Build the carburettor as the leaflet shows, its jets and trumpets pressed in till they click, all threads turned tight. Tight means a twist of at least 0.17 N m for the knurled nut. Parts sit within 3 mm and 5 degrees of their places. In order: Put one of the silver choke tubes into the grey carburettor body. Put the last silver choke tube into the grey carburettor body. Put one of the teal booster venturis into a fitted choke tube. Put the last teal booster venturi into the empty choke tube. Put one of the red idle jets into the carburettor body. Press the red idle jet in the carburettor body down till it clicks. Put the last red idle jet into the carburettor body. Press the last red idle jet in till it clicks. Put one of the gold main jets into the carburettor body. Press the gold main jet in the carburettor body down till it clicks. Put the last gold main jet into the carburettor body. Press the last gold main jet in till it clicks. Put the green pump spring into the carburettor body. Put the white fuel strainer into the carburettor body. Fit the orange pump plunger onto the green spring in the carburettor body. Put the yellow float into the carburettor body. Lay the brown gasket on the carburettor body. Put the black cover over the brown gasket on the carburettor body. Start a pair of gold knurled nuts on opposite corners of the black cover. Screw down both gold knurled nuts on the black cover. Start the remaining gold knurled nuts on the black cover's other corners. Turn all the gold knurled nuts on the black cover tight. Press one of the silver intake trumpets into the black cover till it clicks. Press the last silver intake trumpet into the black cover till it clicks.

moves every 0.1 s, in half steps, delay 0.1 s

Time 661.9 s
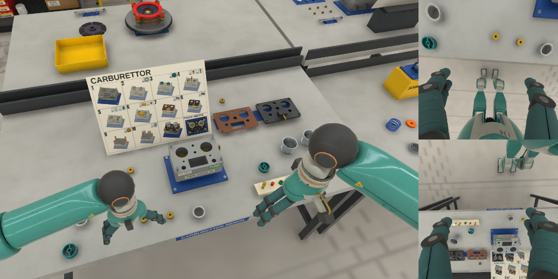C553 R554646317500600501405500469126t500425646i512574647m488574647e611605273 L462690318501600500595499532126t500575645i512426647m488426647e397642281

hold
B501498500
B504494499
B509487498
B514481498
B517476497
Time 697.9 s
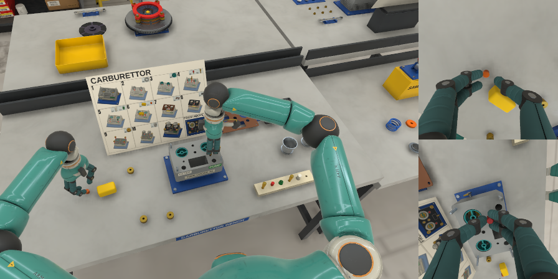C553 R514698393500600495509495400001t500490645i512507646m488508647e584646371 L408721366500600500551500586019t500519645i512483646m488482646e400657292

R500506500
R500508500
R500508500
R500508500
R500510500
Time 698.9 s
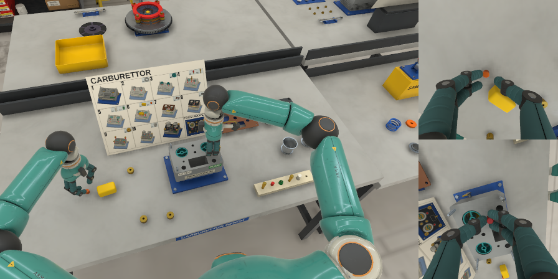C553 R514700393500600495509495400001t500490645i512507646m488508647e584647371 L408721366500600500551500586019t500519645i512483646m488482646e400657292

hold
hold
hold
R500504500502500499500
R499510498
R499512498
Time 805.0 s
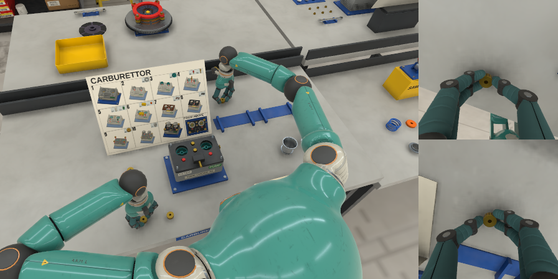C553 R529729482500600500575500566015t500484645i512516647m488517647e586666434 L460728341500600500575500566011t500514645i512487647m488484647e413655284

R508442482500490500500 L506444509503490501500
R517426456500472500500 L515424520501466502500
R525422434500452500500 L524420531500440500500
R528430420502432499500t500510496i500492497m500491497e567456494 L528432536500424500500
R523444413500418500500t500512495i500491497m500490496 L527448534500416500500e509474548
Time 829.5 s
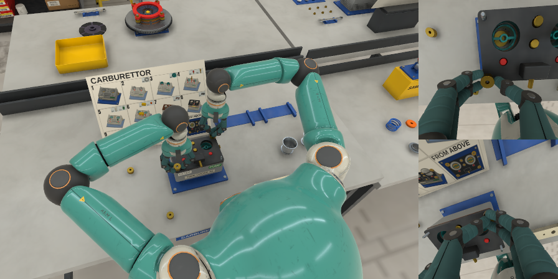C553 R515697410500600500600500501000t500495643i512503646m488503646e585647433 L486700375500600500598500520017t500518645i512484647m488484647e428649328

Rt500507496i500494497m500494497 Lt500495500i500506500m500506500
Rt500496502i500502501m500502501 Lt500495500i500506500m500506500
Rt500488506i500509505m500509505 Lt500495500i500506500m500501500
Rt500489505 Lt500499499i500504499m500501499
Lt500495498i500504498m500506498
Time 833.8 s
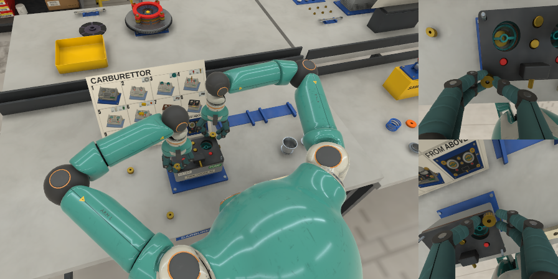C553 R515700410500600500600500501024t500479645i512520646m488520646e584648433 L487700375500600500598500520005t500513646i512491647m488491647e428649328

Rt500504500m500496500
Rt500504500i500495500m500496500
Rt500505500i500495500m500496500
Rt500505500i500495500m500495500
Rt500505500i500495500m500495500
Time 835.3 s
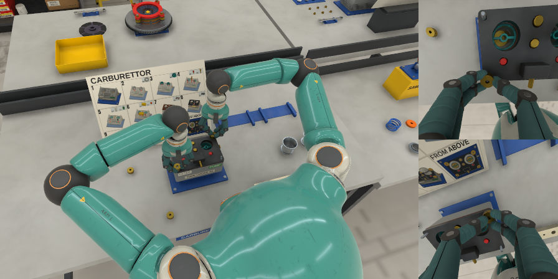C553 R515698409500600500600500501003t500491644i512511646m488512647e584647433 L487700374500600500598500520005t500513646i512491647m488491647e428649328

hold
hold
R496508500
Lm500506498
R498506494t500503498i500501500m500494498 L498500501t500497499i500501499m500502499
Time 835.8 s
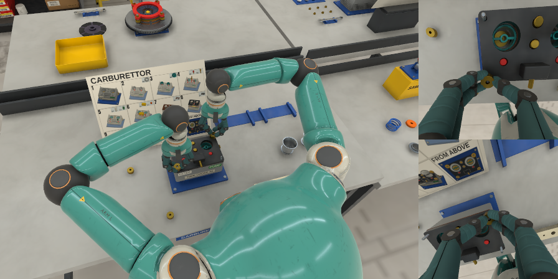C553 R514698410500600501600500501001t500491645i512505645m488513647e584647433 L486700375500600500598500520005t500513646i512492647m488491647e428649327

R497504497499500503500t500493500i500511502m500502499 L496498502t500501500i500498500m500498500
Rt500485501i500518502m500509499 Lt500502500i500496500m500497500
Rt500484502i500519503m500511500 L498498501t500503499i500495500m500495499
Ri500519503m500509500 Lt500504499i500493500m500493499
R500502500i500517503m500504500 Lt500511499i500489500m500489500
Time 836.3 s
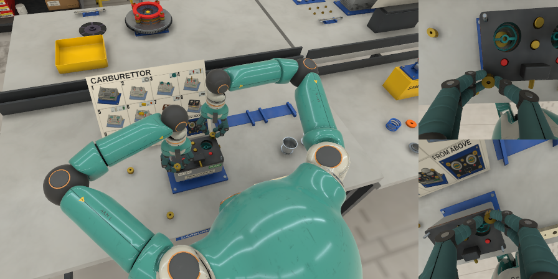C553 R514698410499600500600501501019t500480645i512513644m488520646e584647433 L486700375500600500598500520012t500517646i512488646m488488647e428649327

Ri500510502
Ri500501500 Lt500504500
Ri500496499 Lt500499500
hold
hold
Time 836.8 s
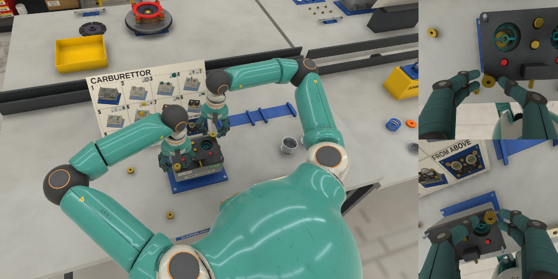C553 R514698410499600500600501501032t500475646i512526647m488524646e584647433 L486699375500600500598500520031t500526645i512478646m488477647e428648327

R502502499i500499500 L502502499
R504504498499500498500 L504502500
R504506498 L504500500
R502510499
R500512500
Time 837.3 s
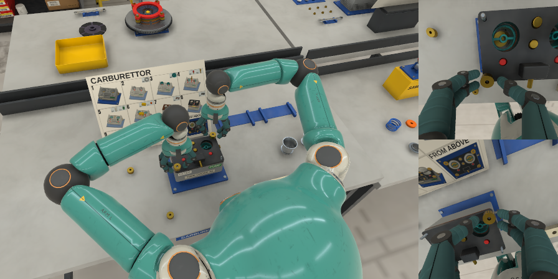C553 R514699409500600500600500501031t500475646i512524646m488524646e584648433 L487699375500600500598500520030t500524645i512477646m488477647e428649328

R500510500
R500506500
hold
hold
Rt500506499i500496500m500495500 Lt500495500i500505500m500506500
hold
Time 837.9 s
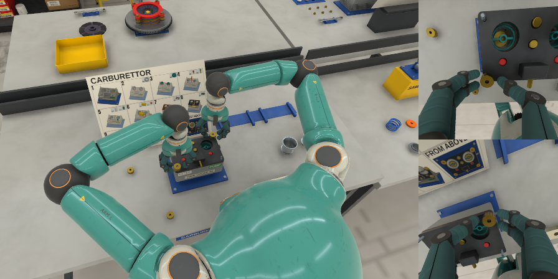C553 R515701409500600500600500501031t500475646i512524646m488523646e584649433 L487699375500600500598500520030t500524645i512478646m488477647e428648328

Rt500506500i500496500 Lt500495500m500506500
Rt500504500i500496500m500495500 Lt500495500i500505500m500506500
Rt500504500i500496500m500495500 Lt500495500i500505500m500506500
Rt500501500i500496500m500495500 Lt500495500i500505500m500501499
Ri500496500m500495500 Lt500501500i500505500m500500499
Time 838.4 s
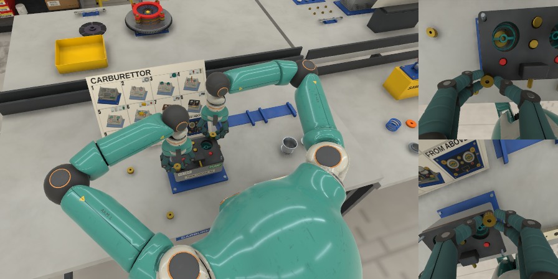C553 R514701409500600500600500501017t500482646i512517647m488516647e584649433 L487699375500600500598500520015t500517646i512485647m488484648e428648328

Rt500502500i500499500m500499500 Lt500497498i500502499m500505498
Rt500506498i500498499m500497499 Lt500494497i500504498m500508498
Rt500509496i500496498m500495497 Lt500493498
Rt500510496i500494498m500494497
Rm500493498
R500500500i500494498
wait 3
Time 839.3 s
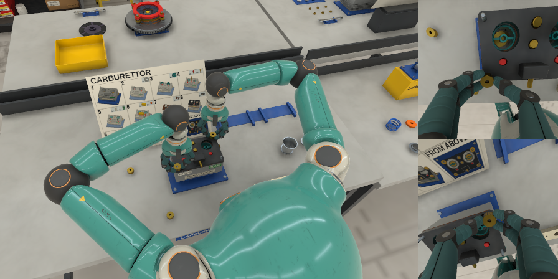C553 R514701409500600500600500501015t500484645i512516646m488515647e584649433 L487699375500600500598500520014t500516645i512485646m488485647e428648328

L500500500500540500500
L500502500499580498500
L499502498499592498500
R500500500500506500500 L499500498499594498500
R500500500500540500500 L500502500500594500500
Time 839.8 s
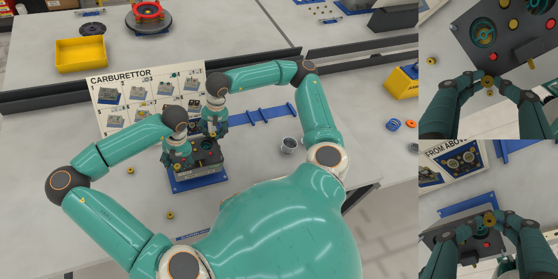C553 R514701409500600500600500501015t500484645i512516646m488515647e584649433 L487700374500600500593500464014t500516646i512486646m488485647e428650328

R501500502500576500500 L500502500500594500500e500504500
R501500502500592500500 L499500498500594500500
R501500502500594500500 L498500501499594498500t500492497i500504498m500507498
R501500502500594500500 L498502501497594499500
R501500502500594500500 L498500501498594501500t500493497i500503499m500505498
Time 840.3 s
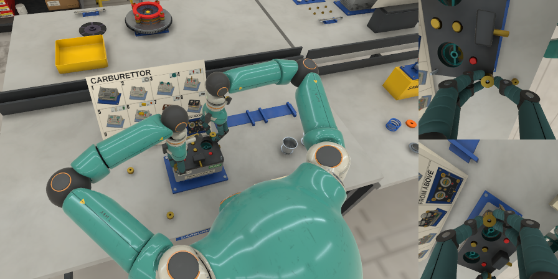C553 R515701410500600500574500433015t500484645i512516646m488515647e585647433 L486700374500600499530499405014t500517646i512486646m488486647e428653328

R503500501500594500500e504488498 L498500501500594500500i500504499m500506498
R503500501500594500500 L498500501499594498500i500503499m500505498
R502500499500594500500 L498500501499594498500t500492497i500504499
R502500499500594500500 L498500501500588500500t500493498i500503499
R502500499500594500500 L498500501500554500500
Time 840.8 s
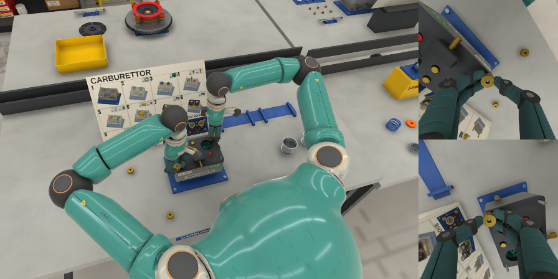C553 R515701410500600500494500400015t500484645i512516646m488515647e585645433 L486700374500600499445499416014t500517645i512486646m488486647e428656328

R502500499500594500500 L501500502500518500500t500493497i500504498m500506498
R502500499500594500500e501488497 Lt500492497i500505498
R502500499500588500500 Lt500491496m500507498
R502500499500554500500 L500500500500500500500
R500500500500518500500
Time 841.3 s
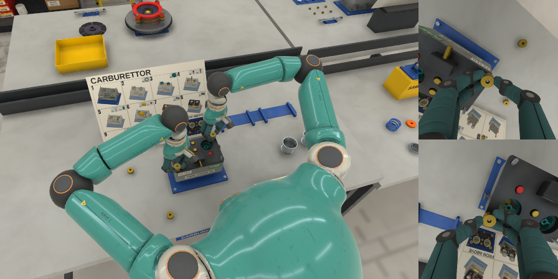C553 R515701410500600500422500437015t500484645i512516646m488515647e586643432 L486700374500600499432499426014t500516645i512486646m488486647e428656328

hold
Lt500494498i500503499m500505499
Rt500506498i500496499m500495498 Lt500495498i500502499m500504499
Rt500502499i500499499m500498499 L500500500500498500500t500498500i500501500m500501500
R500500500500494500500t500499500i500501500m500501500 L500502500500494500500t500501500i500499500m500499500
R500498500500478500500t500498500i500502500m500502500 L500502500500478500500t500502500i500498500m500498500
R500498500500458500500t500497500i500503500m500503500 L500500500500458500500t500503500i500497500m500497500e500490500
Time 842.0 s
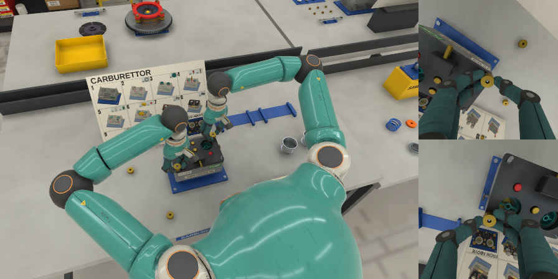C553 R515701410500600500421500438016t500483645i512517646m488516647e586643432 L486700374500600500434500425015t500517646i512485646m488485647e428656328

R498498501500426500500t500496500i500504500m500504500 L500498500500428500500t500504500i500495500m500496500
R498498501500398500500i500503500m500504500e498504501 L502496499501400502500t500504499i500494500m500494499
R498498501502388499500m500504500 L502496499501388502500t500503499
R498498501502384499500t500499500 L502498499500386500500t500501500
R498500501500384500500t500499500i500501500 L500500500500384500500m500499500
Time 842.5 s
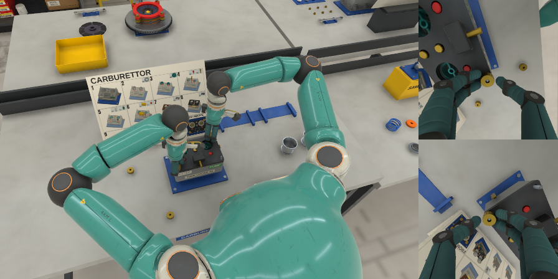C553 R515700410500600500484500401025t500478645i512521646m488521647e586644433 L486699374500600499502499400027t500522645i512479646m488479647e428653328

R498498501500384500500t500499500 L501498502501384502500
R499500498500384500500e498504501 L503500501501386502500e498482496
R499500498500384500500 L503500501503386501500
R499500498500384500500 L501500502503386501500
R499500498500384500500 L501500502500386500500
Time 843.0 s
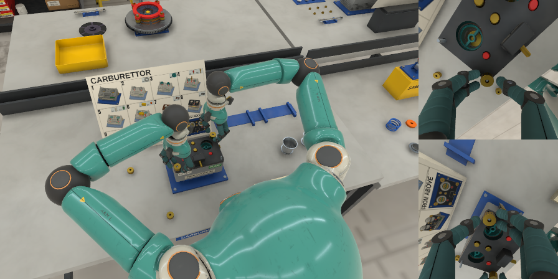C553 R515700410499600500581500442027t500477645i512522646m488522647e585647433 L487699374500600500590500456028t500523645i512478646m488478646e428650328

R499500498500384500500 L499500503500386500500
R499500498502384499500e498504501 L499500503501384502500
R501500497502384499500 L500500500501384502500
R501500497500384500500 L500498500502386499500e500480496
R502502499500386500500 L498500501502386499500
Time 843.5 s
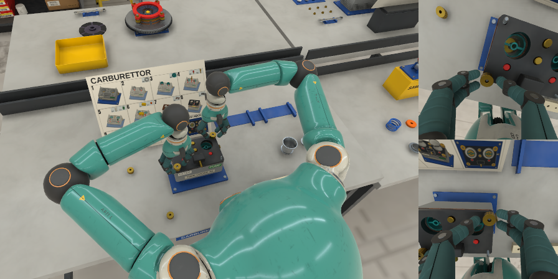C553 R515700409500600500583500556027t500477645i512522646m488522647e584650433 L487699375500600500573500568028t500523645i512478646m488478646e428646327

R502500499500384500500e500504500 L496500502501386502500
R502498499500384500500 L498498501501386502500
R503500501500384500500 L498500501500384500500
R503502501499384498500 L499500498500384500500
R500500500500384500500 L499500498500386500500
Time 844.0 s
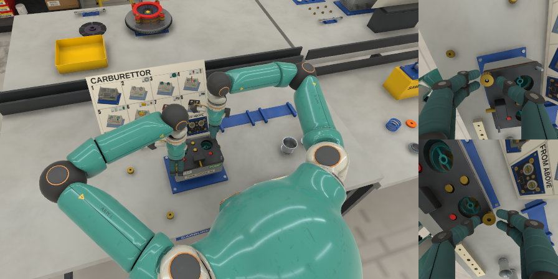C553 R515700409500600500498500600027t500477645i512522646m488522647e584652434 L486699375500600500484500599028t500523645i512478646m488478646e428643326

R500500500500384500500e500504500 L497502499501386502500e503480497
R503502501502384499500t500504500i500496500m500495500 L497502499501386502500t500496500i500503500m500504500
R501504502502384499500t500505500m500494500 L499502498501386502500t500495500i500504500m500505500
R501506502500392500500i500496500 L499504498501394502500t500495500m500505500
R501502502500434500500t500505500i500496500m500494500 L500502500500434500500t500495500i500504500m500505500
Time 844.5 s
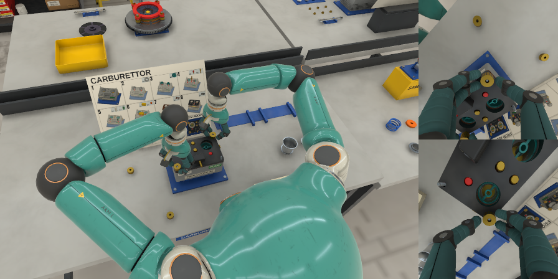C553 R515700409500600500410500543022t500480645i512519646m488519647e584654434 L486699375499600500405499531023t500520645i512480646m488480647e429639326

R501500502500478500500t500499500i500496500m500494500 L502500499500476500500t500495500i500504500m500505500
Rt500501500i500500501m500499499 Lt500501500i500504500m500505500
Rt500504498i500498499m500498498 Lt500501500i500504501m500500499
Rt500508497i500496498m500496498 Lt500497499i500500499m500502499
Rt500509497i500494498m500494498 Lt500492498i500501499m500504499
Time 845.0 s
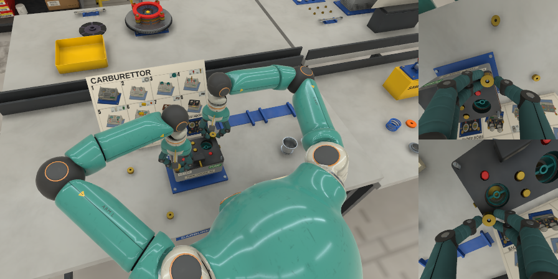C553 R515701410500600500401500515017t500482645i512517647m488515647e584655434 L486699375499600500400499502017t500518646i512484647m488484647e429638326

Ri500494498m500493498 L498500501500508500500t500489496i500503498m500506498
Ri500494498 L500500500499548498500t500491497i500504499
L503502501499590498500i500505499m500507498
L503500501497608499500e500510504
Rm500494498 L503500501497612499500t500491497i500505498
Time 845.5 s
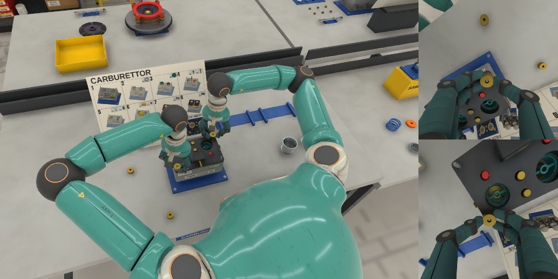C553 R515701410500600500401500515015t500484645i512517646m488514646e584655434 L486700375499600500407500536014t500516646i512484646m488485646e429640326

L503500501497614499500
R500498500500506500500 L502500499499614498500
R500500500500544500500e502490499 L502500499500612500500
R499500498500584500500 L502500499498612501500t500493497i500503499m500505498
R499498498500600500500 L502500499497612499500
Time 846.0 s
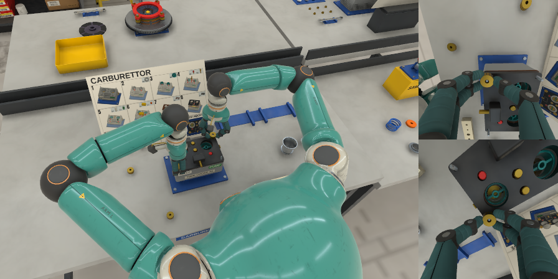C553 R515701410500600500404500529015t500484645i512517646m488514646e584655434 L486700375499600500487500599014t500516646i512485646m488485647e429644327

R499500498500604500500 L502500499497612499500e499508503
R499500498501604502500 L501500497497612499500
R499498498501604502500e502488499 L501500497497612499500t500494498
R498500501498604501500t500506498i500496499m500495499 L499502498497612499500t500495499i500503499m500503499
R498506501498604501500 L497504499499612498500t500494498i500503499m500503499
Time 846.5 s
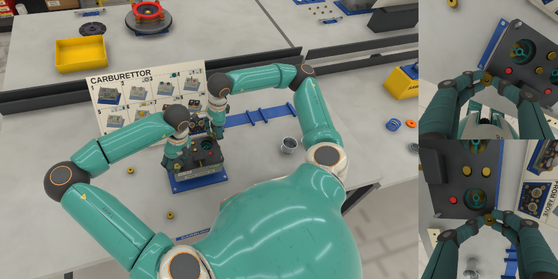C553 R515700409500600501471499596009t500487644i512513645m488512646e584652434 L487699375499600499581502559009t500513644i512486646m488488645e429646328

R498512501498604501500t500502500i500499500m500497500 L496504502500614500500i500504499m500503499
R497512499497604499500t500501500i500498500m500496499 L497502503500614500500t500493498i500505499
R498512501497604499500t500502500 L498502505499612498500t500494498m500502500
R498512501500604500500t500502500i500496499m500495498e500492500 L499502507499612498500i500506498e499506498
R498512501500604500500m500494498 L499500507501612497500t500494498i500506498m500502500
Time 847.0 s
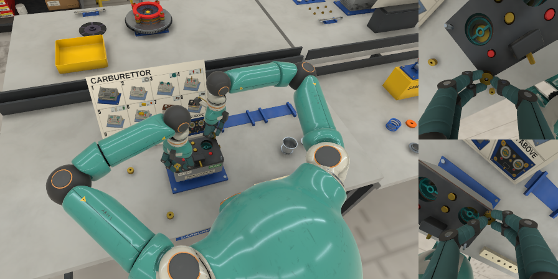C553 R515699409500600500564500577004t500491642i512513645m488512646e584651433 L487700373498600498590501457007t500512644i512485646m488491645e429651328

R499512503500604500500 L500500506501604497500
R499512503498604501500 L503500507501564497500
R499512503498604501500 L505500507501524497500
R501512502500604500500
R501512502500604500500e502490499
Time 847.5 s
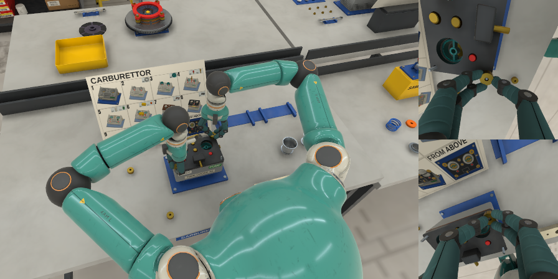C553 R514699409499600500598501479004t500492642i512513646m488512646e585648433 L486699373498600499540500408009t500513645i512483646m488491645e428652328

R501512502498604501500
R501512502498596501500
R501512502499560498500
hold
Lt500490496
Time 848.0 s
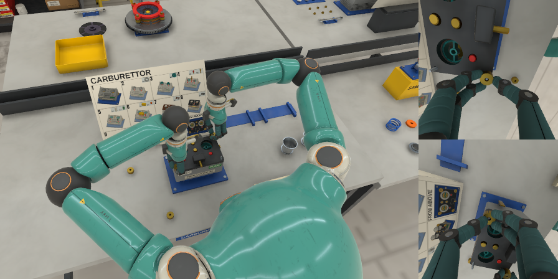C553 R515699410499600501557501418005t500491643i512513646m488512646e585646433 L486699373498600500540500408012t500515646i512482647m488489646e428652328

hold
Ri500497499m500495498 L504502505t500492497i500506498m500503499
Rt500501500i500499500m500498500 L503500503502496499500t500497499i500502499m500501499
R500510500498496501500t500499500i500501500m500501500 L500500500t500501500i500499500m500499500
R500510500497494499500t500497500i500502500m500502500 L501498502500496500500t500502500i500498500m500498500
R500508500499492498500t500496501i500503500m500503500 L502496504500492500500t500504500i500497500m500497500
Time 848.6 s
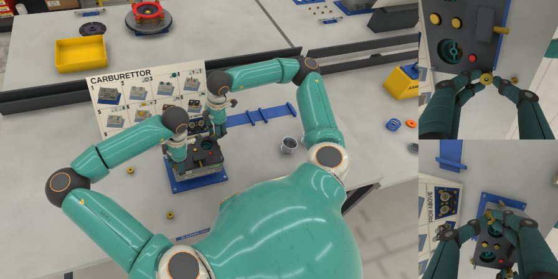C553 R515699410499600500557501418005t500491642i512514646m488513646e585646433 L486699373498600500541501409015t500516646i512481647m488487646e428652328

R500506500499478498500t500494501i500505500m500504500 L503498503502476499500t500504500i500496500m500496500
R500506500500460500500t500486503i500510501m500509500 L503498503502458499500t500508500i500495500m500490500
R500506500500432500500t500483504m500510500 L503498503500428500500t500506500i500498500m500490500
R498506501499408498500t500481505i500504501m500506500 L503500503502400499500t500503499m500493500e503486501
R497504499499396498500t500490502m500502500 L502502504502388499500m500498500
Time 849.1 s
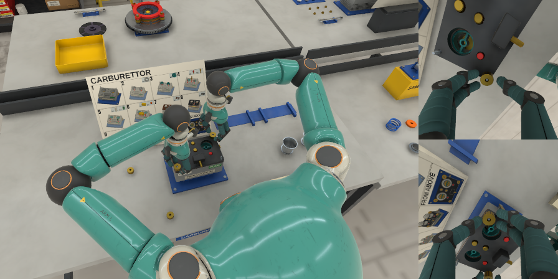C553 R515700410500600500584500446028t500478645i512523646m488523646e585647433 L487699374499600500576501435031t500524646i512476647m488477646e428651328

R499500498499396498500t500499500m500499500 L499500503502386499500
R501500497500396500500t500504500e500500500 L501500502503386501500
R501500497500396500500 L501500502503386501500
R501500497500396500500 L499500503502386499500e501482497
R499500498500396500500 L498500501500386500500
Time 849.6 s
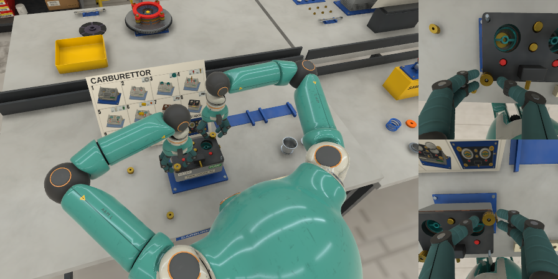C553 R515700409500600500591500541030t500475646i512523647m488523646e584649433 L487699375499600500593501537031t500524645i512476647m488476646e429648328

R502500499499396498500 L498500501500388500500
R502500499499396498500 L498500501503388501500
R502502499500396500500 L498502501503386501500
R502502499500396500500e502502499 L498502501500386500500
R503500501500396500500 L498500501500386500500
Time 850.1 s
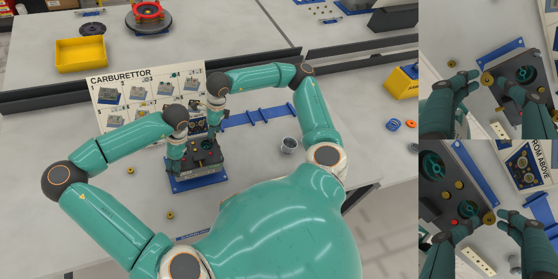C553 R515700409500600500515500599030t500476646i512523647m488523646e584652434 L486699375499600500511500599031t500524645i512476647m488476646e429644327

R501500502500396500500 L497500499500386500500
R503502501500396500500 L499504498500386500500e500484496
R500500500500396500500 L499502498503388501500t500497500i500505499m500503500
R501500502500396500500 L499502498501388502500t500496500i500506499m500504500
R501500502500404500500 L497504499500394500500t500496500m500504500
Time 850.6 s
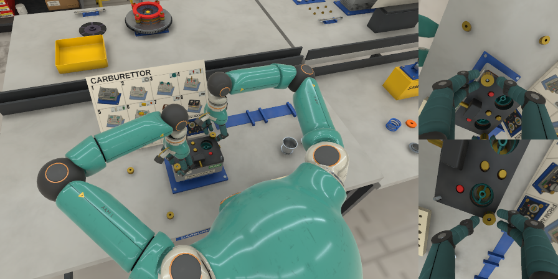C553 R515700409499600500426499567030t500476646i512523647m488523646e584654434 L486699375500600500418500557027t500523645i512478647m488478646e429640326

R501500502500440500500e500498500 L498502501500434500500t500496500i500505500m500504500
L500500500500478500500t500496500i500504500m500504500
L502500499500496500500t500496500i500504500m500504500
R499498498500500500500 L500500500t500496500i500499500m500504500
Lt500501500m500504500
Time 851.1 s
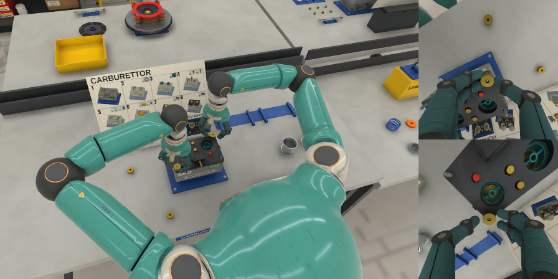C553 R515700409499600500407499536030t500476646i512523647m488523646e585654434 L486699375500600499402500519017t500518645i512484647m488484646e429639326

Lm500504500
Lt500497499i500504499m500501499
Lt500494498i500505499m500503499
L498500501500506500500t500495499i500504499m500502499
L500500500500540500500m500503499e500500500
L501500502499576498500t500495499i500504499m500504499
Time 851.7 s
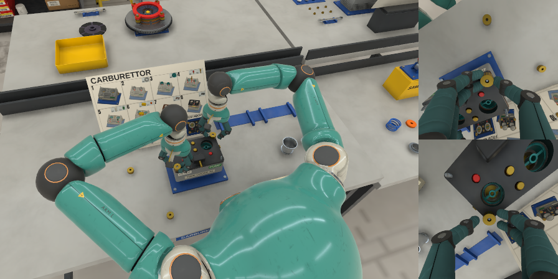C553 R515700409499600500407499536030t500476646i512523647m488523646e584654434 L486699375500600499403500525015t500516645i512484646m488485646e429639326

L501500502499592498500t500495498
R500502500 L500500500499596498500i500505499
L502500499500596500500
L502500499500596500500t500494498i500505498e502506504
L500500500500596500500i500506498
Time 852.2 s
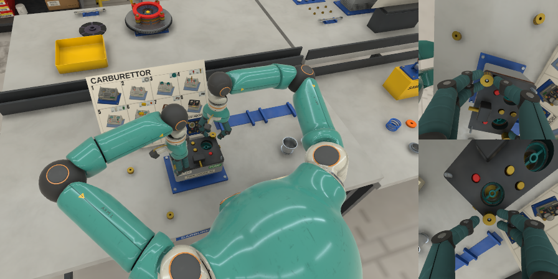C553 R515700409499600500407499536030t500476646i512523647m488523646e584654434 L486699375500600499457501590014t500516645i512484647m488486646e429642326

R500500500 L500502500499592498500t500492497i500507497m500503498
L496500500500568500500i500510497m500502499
L496500500500544500500
L498500501500534500500i500509497
L498500501500532500500
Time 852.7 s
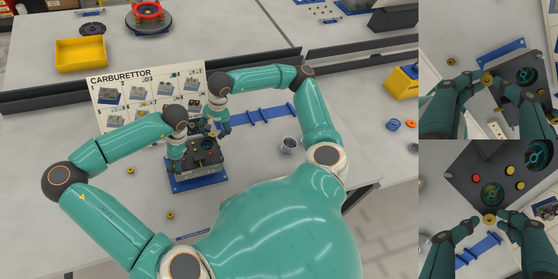C553 R515700409499600500407499536030t500476646i512523647m488523646e585654434 L487699375500600499521501598013t500515645i512484646m488487646e429644327

L498500501500532500500i500508497
L500500500500488500500
hold
hold
hold
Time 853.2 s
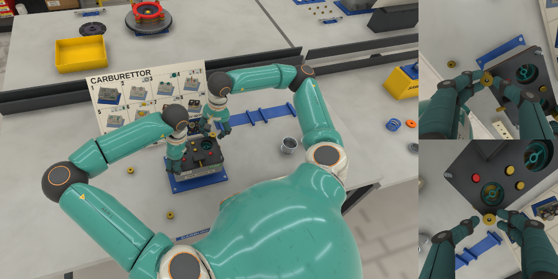C553 R515700409499600500407499536030t500476646i512523647m488523646e585654434 L487699375500600499525501597013t500515645i512484646m488486646e429645327

hold
R500502500 L500500500500506500500t500492497i500508497m500504498
Rt500505500i500495500m500496500 L500500500500514500500t500491496i500509497m500505498
R499502498t500506500 L500500500500522500500
R499502498499500498500t500506500i500495500m500495500 L500500500500528500500
Rt500506500i500495500m500495500 L500498500500526500500m500504499
